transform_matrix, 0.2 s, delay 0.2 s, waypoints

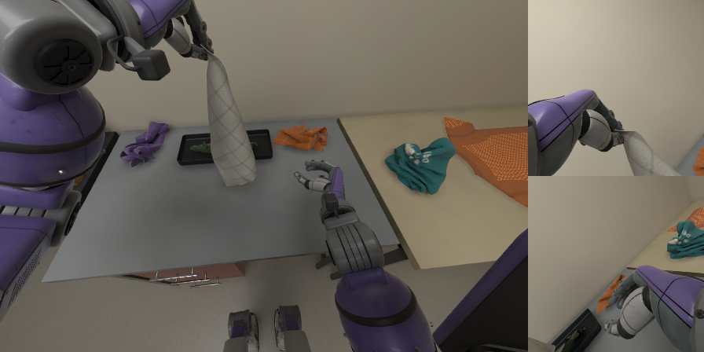R 410 -136 971, 74 52 -42, 57 -82 0, 26, tips 15 26 124, 24 67 126, 6 68 125, -10 40 66. L 506 69 1217, 60 -24 -77, -71 29 -64, 0, tips 16 -43 124, 23 -50 125, 6 -43 123, -10 -44 55. Base. Head -5 55. Camera 142 -6 1342, 57 -5 -82, -9 -100 0
right matrix: 0.347 0.574 0.742 0.410 0.243 -0.819 0.520 -0.136 0.906 0.000 -0.424 0.971; gripper: 0.026; thumb: 0.015 0.026 0.124; index: 0.024 0.067 0.126; middle: 0.006 0.068 0.125; ring: -0.010 0.040 0.066
left matrix: -0.372 -0.712 0.596 0.506 -0.928 0.286 -0.237 0.069 -0.002 -0.642 -0.767 1.217; gripper: 0.000; thumb: 0.016 -0.043 0.124; index: 0.023 -0.050 0.125; middle: 0.006 -0.043 0.123; ring: -0.010 -0.044 0.055
base: 0.000 0.000 0.000
head: -0.086 0.958

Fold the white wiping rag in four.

right matrix: 0.347 0.574 0.742 0.410 0.244 -0.819 0.519 -0.137 0.906 0.000 -0.424 0.972; index: 0.023 0.067 0.125; middle: 0.007 0.068 0.125; ring: -0.010 0.040 0.067
left matrix: -0.584 -0.619 0.526 0.501 -0.812 0.444 -0.379 0.076 0.001 -0.648 -0.762 1.217; gripper: 0.001; thumb: 0.018 -0.070 0.110; index: 0.019 -0.036 0.119; middle: 0.005 -0.033 0.117
